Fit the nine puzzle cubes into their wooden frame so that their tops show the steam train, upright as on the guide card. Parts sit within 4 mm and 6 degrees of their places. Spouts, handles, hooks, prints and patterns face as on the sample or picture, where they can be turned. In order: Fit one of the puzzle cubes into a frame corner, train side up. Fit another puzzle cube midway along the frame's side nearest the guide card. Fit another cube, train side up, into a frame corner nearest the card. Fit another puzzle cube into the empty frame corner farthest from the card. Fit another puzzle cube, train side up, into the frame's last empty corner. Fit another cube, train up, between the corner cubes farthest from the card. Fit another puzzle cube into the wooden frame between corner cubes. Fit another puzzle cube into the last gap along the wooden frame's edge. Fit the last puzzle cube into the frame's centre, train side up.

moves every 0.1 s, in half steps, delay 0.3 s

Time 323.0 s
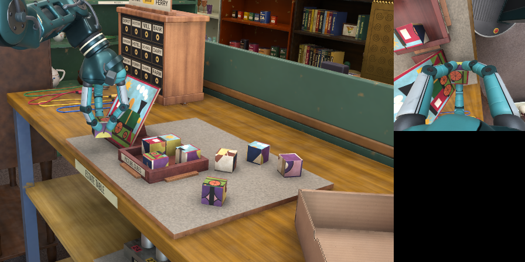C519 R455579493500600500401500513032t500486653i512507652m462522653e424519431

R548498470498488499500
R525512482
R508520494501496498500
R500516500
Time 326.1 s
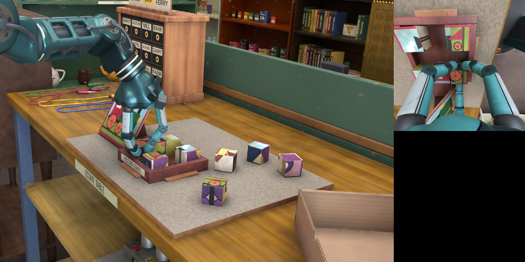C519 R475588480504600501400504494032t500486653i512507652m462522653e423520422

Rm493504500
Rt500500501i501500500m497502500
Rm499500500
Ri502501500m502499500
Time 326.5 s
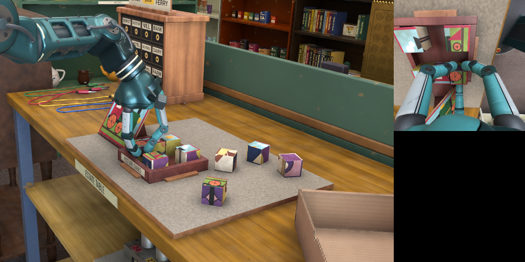C519 R475588480503600501400503494036t500486651i512507652m455526653e423520422

Ri502501501
hold
hold
R501486498i499500500
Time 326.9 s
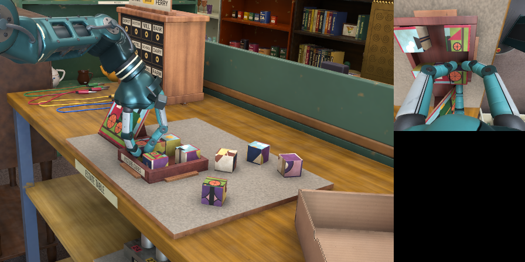C519 R475588480503600501400503494038t500486653i512507652m454527653e423520422

R505472497498500499500
R519462495495500496500
R535458495489500494500
R561466496482500490500m499500500
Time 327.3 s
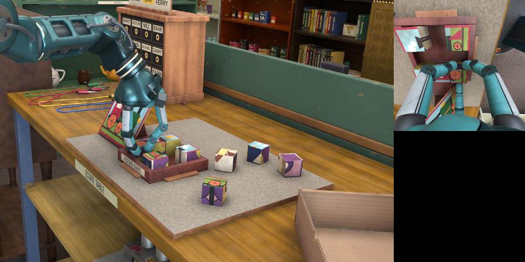C519 R475586480504600501400504494038t500486653i513508653m454526653e423520422

R582478495476500488500
R590490495473500488500
R585496495476500488500
R561510496484500492500
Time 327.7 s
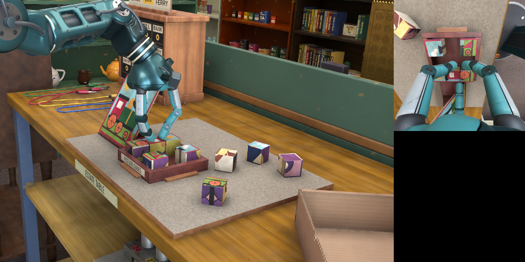C519 R485579478509599491401508493038t500486653i513507653m454526653e426519426

R534522497489500494500
R513526497
R504522498
R506514489
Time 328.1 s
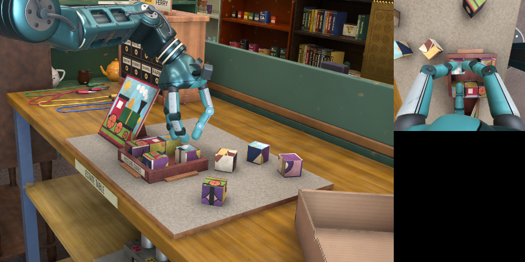C519 R500579477515596477401514492038t500486653i513507653m454527653e434517436

R511504483
R510500485
R505500491
hold
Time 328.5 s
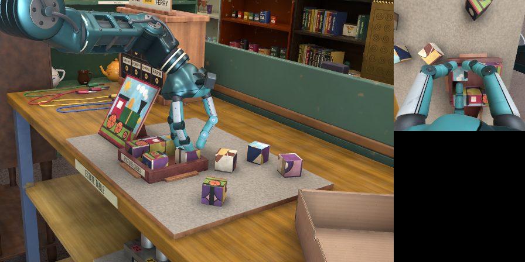C519 R502583476516596475401515492038t500486653i513507653m454527653e436516438

Rm500500499
R497500503m500500499
R495500509
R490500518
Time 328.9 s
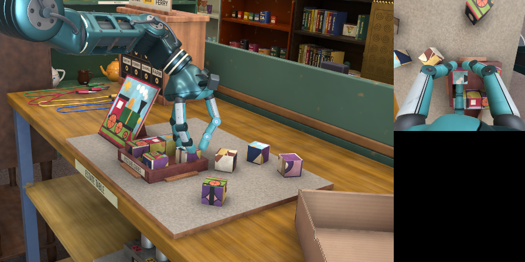C519 R503583474516596476401515492038t500486653i513507653m453527653e436516437

R485500524
R485500518
R492500509
R497500503m499500501
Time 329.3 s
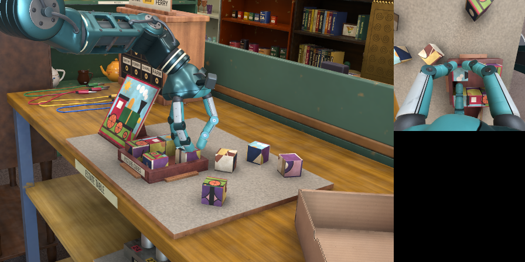C519 R502583477516596476401515492038t500486653i513507653m453527652e436516438

hold
R501500498
R504500495m497502501
Rm497502500
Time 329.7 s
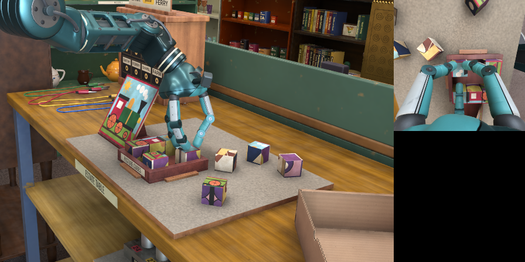C519 R500583478516596475401515492037t500486653i513507653m455526652e436516439

Rm499501500
Rm500500499
Rm501500499
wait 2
R500486500
R504472498501502498500
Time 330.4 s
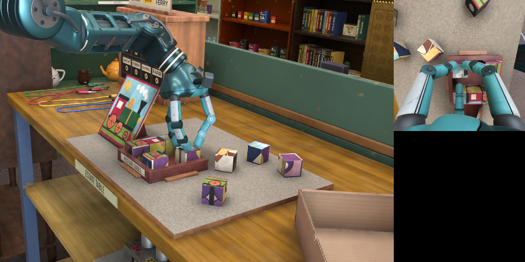C519 R501583478516596476401515492039t500486653i513507653m453527652e436516439

R527468496504504498500
R555472491510508498500
R580478488514514496500
R594482487518516494500
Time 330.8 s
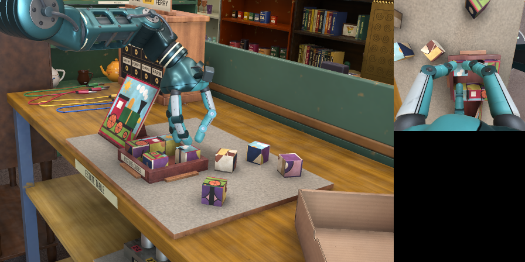C519 R502579478517596476401515493038t500486653i513507653m453527652e435516438

R600484487521518494500
R598486485522520495500
R598486485522522495500
R598486485522520495500
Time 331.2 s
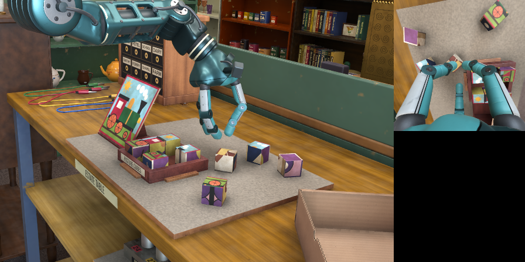C519 R519575476518597485402518504038t500486653i513507653m453527652e442514440

R595488486519518495500
R590490486517516496500
R573490490513510497500
R552492494507506498500
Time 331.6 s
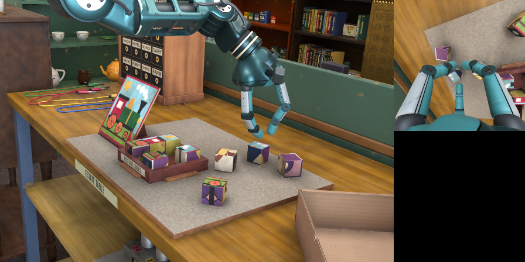C519 R540572473519598498404519522038t500486653i513507653m453527652e455509442

R527496496
R508498499
R500498500500500500500
hold
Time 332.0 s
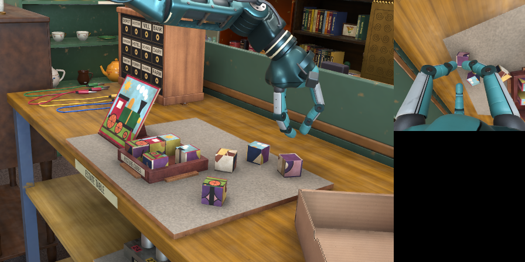C519 R554571471520598504406518530038t500486653i513507653m453527652e468501444

hold
R500502500
R500512500e500510500
R500526500e500528500
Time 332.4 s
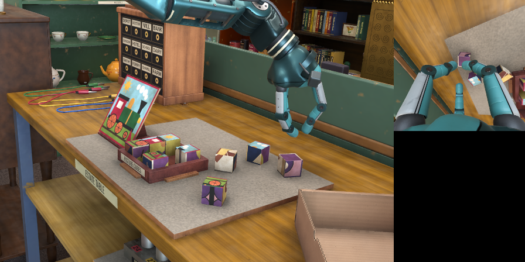C519 R554570471520598505406518530038t500486653i513507653m453527652e469500444

R498542499e498542499
R500548500e500544500
R500546500e500544500
R502536501e498542499
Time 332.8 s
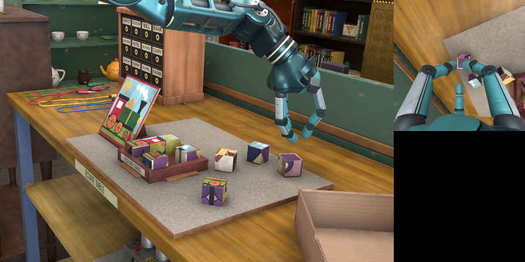C519 R554574471520598504406518530038t500486653i513507653m453527652e469502444

R500520500e498526499
hold
hold
hold
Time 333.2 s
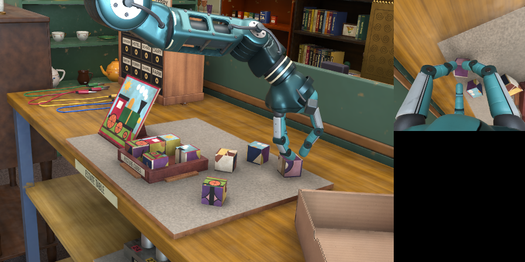C519 R554583471520598504406518530038t500486653i513507653m453527652e469512444

hold
R500506500
R497514500
R497522500
R499524502
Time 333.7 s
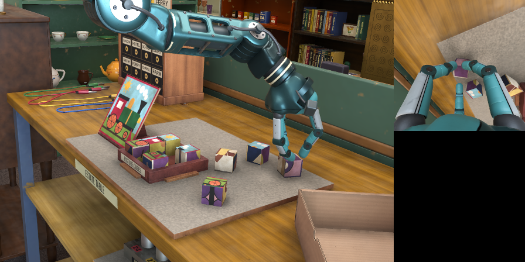C519 R554583471520598504406518530038t500486653i513507653m453527652e469513444

R500522500
R500516500
R500510500
hold
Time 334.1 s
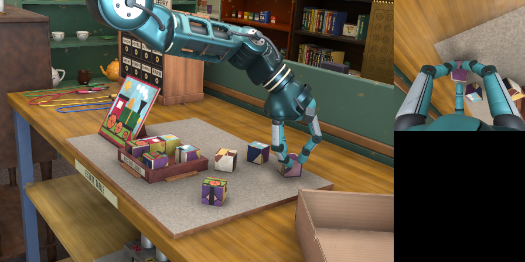C519 R554587471520598504406518530038t500486653i513507653m453527652e471511445

hold
hold
Rm506496500
hold
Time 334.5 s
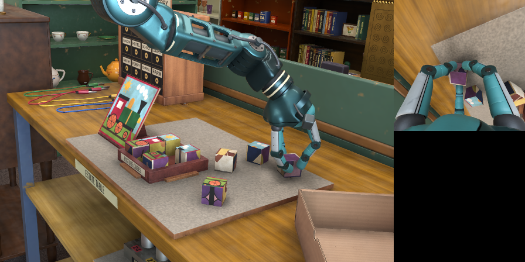C519 R554589471520598504406518530038t500486653i513507653m453527652e472510445

hold
Rm505497501
Rm505497501
Rm505497500
Rm506496500
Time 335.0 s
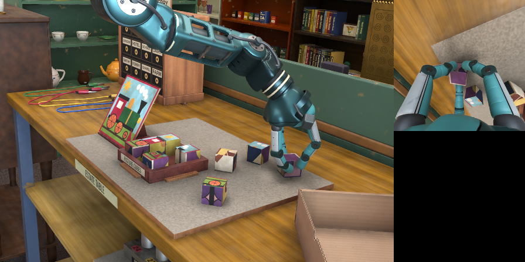C519 R554589471520598504406518530034t500486653i513507653m458524652e472510445

Ri499499499m507496499
hold
Rt500501499i498499498
Ri497498498
Rt500502499
R500498500
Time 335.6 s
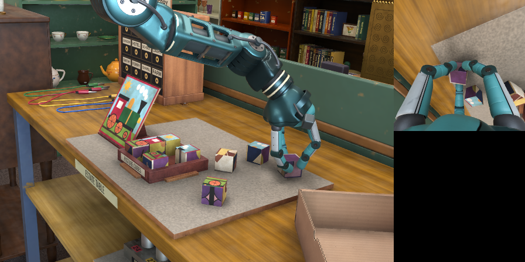C519 R554589471520598505406518530032t500486653i513507653m462522653e472510445

R500486500
R498472499
R484464494500504500500
R463462488500508500500
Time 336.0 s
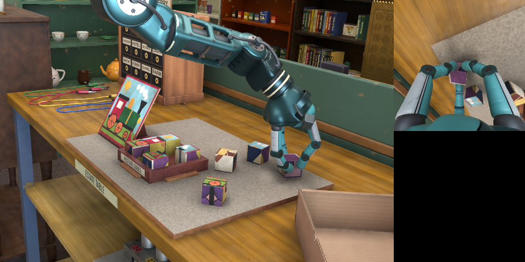C519 R554589471520598504406518530032t500486652i512507652m462522653e472510445

R435470477502516501500
R412478468500522503500
R400486464499526502500
R399490462499530502500
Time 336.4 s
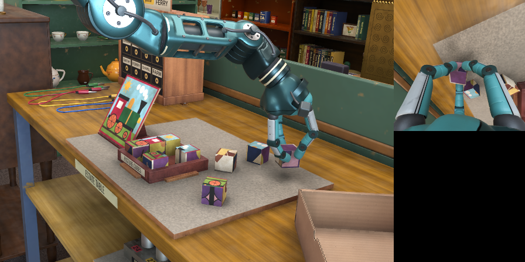C519 R550583470521598504407518533032t500486652i512507652m462522653e465516442

R401496462499532502500
R404498462499534502500
R404500459497534500500
R401500459497534500500
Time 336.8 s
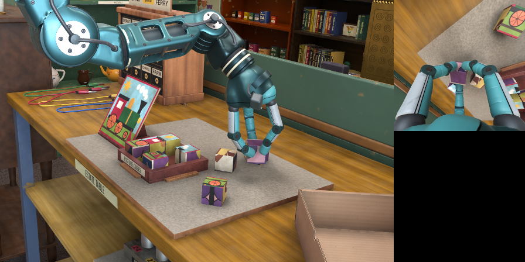C519 R530579463520598500415517549032t500486652i512507652m462522653e448526436

R401500459498532499500
R405502460498530499500
R424512463497528500500
R448522472500524500500
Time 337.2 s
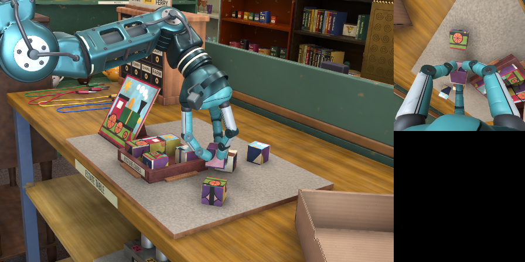C519 R510579454520598495429518568032t500486652i512507652m462522653e434531428

R479536485500518500500
R503544497500510500500
R510540503499504502500
R506530502
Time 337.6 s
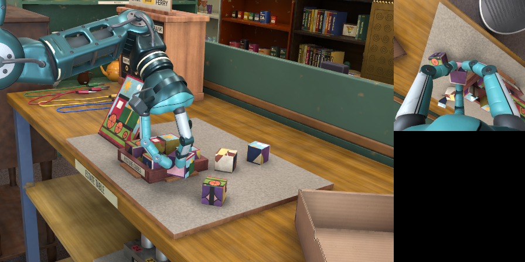C519 R493581446519598490444519580032t500486652i512507652m462522653e424532421

R500516500
hold
hold
hold
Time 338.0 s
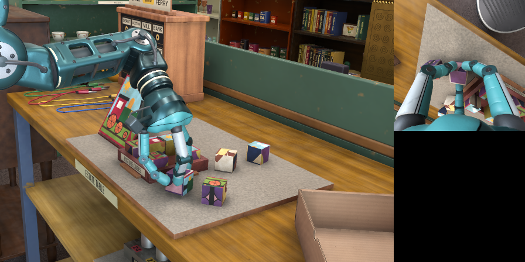C519 R494589446518598489448519583032t500486652i512507652m462522653e425532422

hold
hold
hold
Rt500500501i500500501m493504501
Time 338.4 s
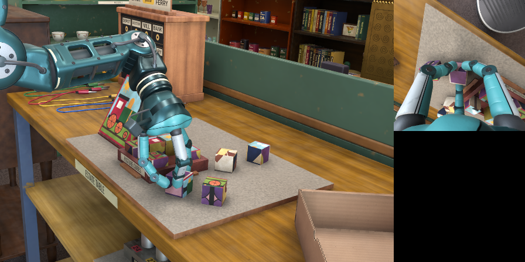C519 R494590446518598489448519583031t500486652i512507652m462522653e425532422

Ri499500501
Ri499499501m493504501
Rm494503500
Rm496502499
Rt500500499i500500499m498501498
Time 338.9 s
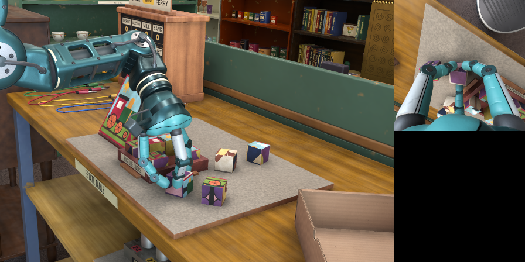C519 R494590446518598489448519583035t500486653i512507653m458524654e425532422

Rm500500499
hold
hold
hold
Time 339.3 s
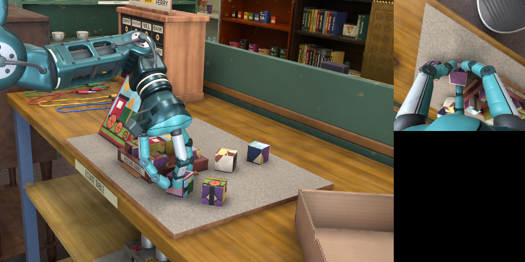C519 R494590446518598489447519583037t500486653i511507653m453527653e425532422

R501486498
R500474497502500501500
R501472496507500514500
R504476498515500528500
R510482498523500545500
R511486496526500553500
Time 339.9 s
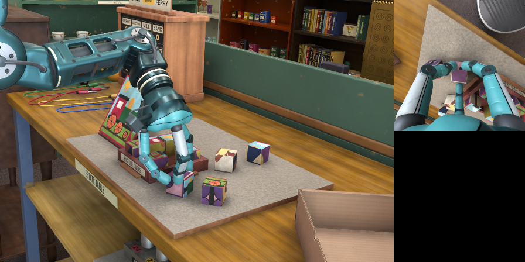C519 R494587446518598490447518583038t500486652i512507652m453527653e425532422

R512488495529500556500
R512490495531500557500
R514490493531500557500
R514490493528500554500
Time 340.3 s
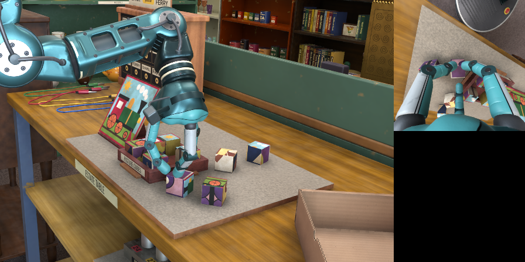C519 R494583446489599504446491584038t500486652i512507652m453527653e434531426

R512494495523500545500
R511498496517500535500
R506506499512500520500
R501512498504500508500
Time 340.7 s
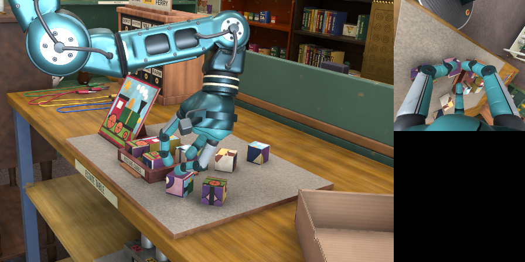C519 R496581445451584525458452577038t500486652i512507652m453527653e453526427

R497510500
hold
R500502500
hold
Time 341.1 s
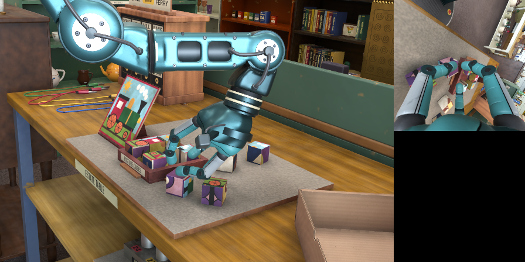C519 R497581445437571532468439572038t500486652i512507652m453527653e463521426

hold
hold
hold
R500506500502502501500
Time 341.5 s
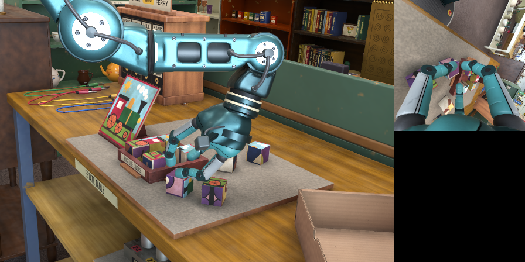C519 R497582445437571531468439573038t500486652i512507652m453527653e463521427

R500514500
R500522500503502500500
R500528500
R498530499
R500528500
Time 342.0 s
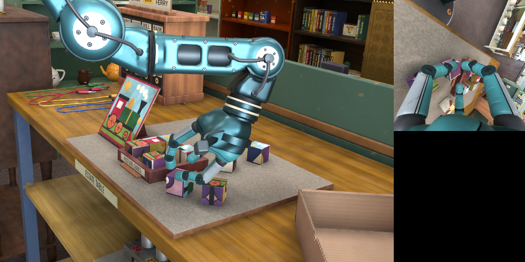C519 R496584445437571533469439573038t500486652i512507652m453527653e463521426

R500524500
R500518500
R500510500
R500504500
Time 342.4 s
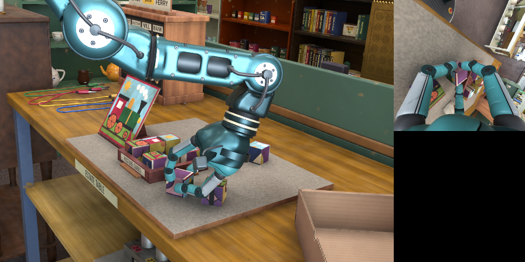C519 R496590444437570533469438572038t500486652i512507652m453527653e464520426

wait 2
Rm507496499
hold
Rm507496500
Rm505497500
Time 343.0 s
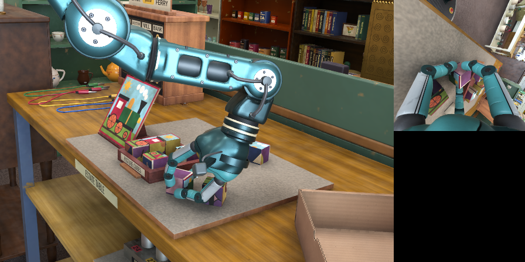C519 R496592444437571533469438572038t500486652i512507652m453527653e465520427

Rm505497500
Rm505497500
Ri501500500
hold
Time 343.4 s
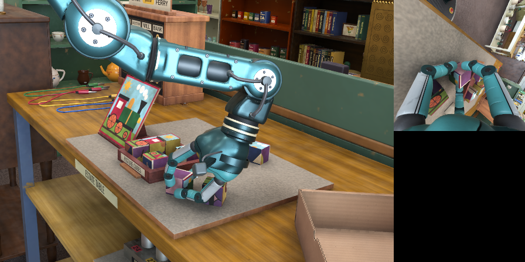C519 R496592444438571533469438572032t500486652i512507652m460523652e465520427

hold
R500486500t500501501i500500501
R500474500498500499500
R500476500493500489500t500502501
R496486502488500477500
R492490504481500463500
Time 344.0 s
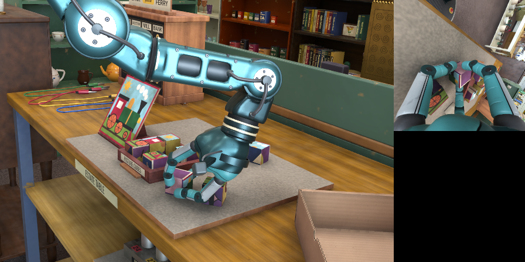C519 R496591444438571533469438572032t500486653i513507653m461522653e465520426

R491490505476500454500
R488492505473500449500
R488494505471500444500
R489496507471500444500
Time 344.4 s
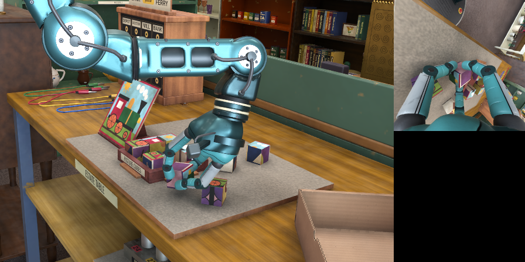C519 R496587445450582527460450577032t500486654i513507653m461523653e454525427

R489498507471500444500
R488500505471500444500
R488502505471498444500
R489504507471498444500
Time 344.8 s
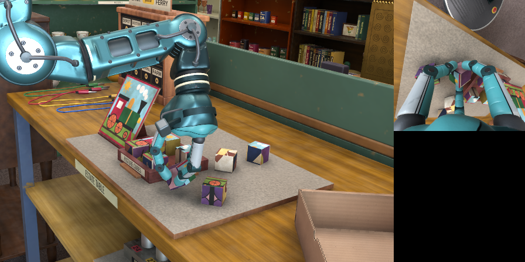C519 R495586445486599507447487584032t500486654i513507653m461523653e435531425

R489506507472500443500
R491508505472500446500
R492510504474500450500
R497512503479500459500
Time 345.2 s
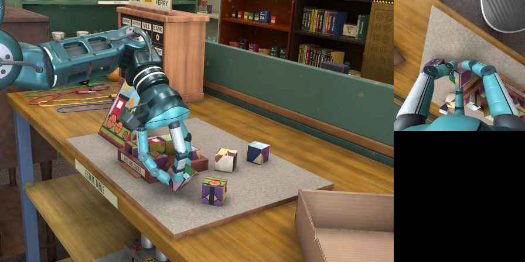C519 R494586446527595486449527582032t500486654i513507653m461523653e423532421

R499514502486500473500
R500518500495500488500
R500520500
R498516499
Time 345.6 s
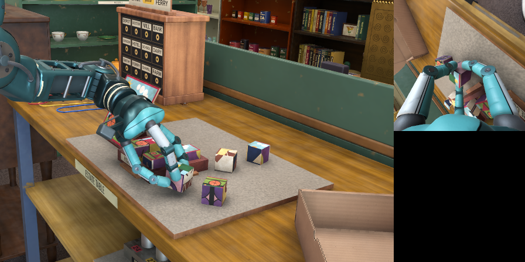C519 R493588446559575470465558574032t500486654i513507653m461523653e423532422

hold
hold
hold
hold
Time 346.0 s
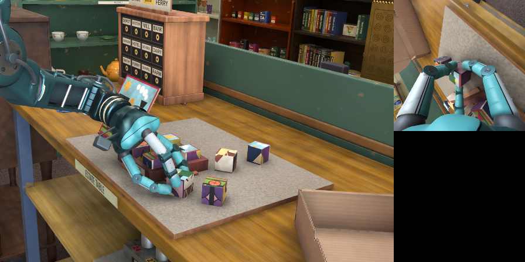C519 R493591446563570468468562572032t500486654i512507653m461523653e424532425

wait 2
Rt500497499i500500499m493504500
Ri502501500
Rm493504500
Rt500500499i501501500m494503500
Rt500502500i499500500m498501500
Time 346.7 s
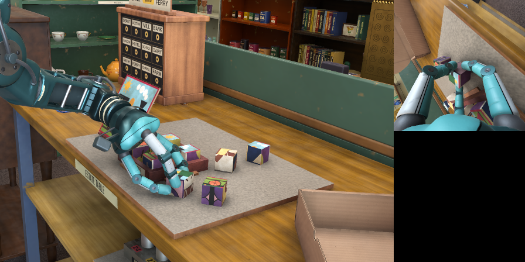C519 R493591446563571468468561572034t500485653i512507653m459524653e424532425

Rt500502500
hold
hold
hold
R500486500
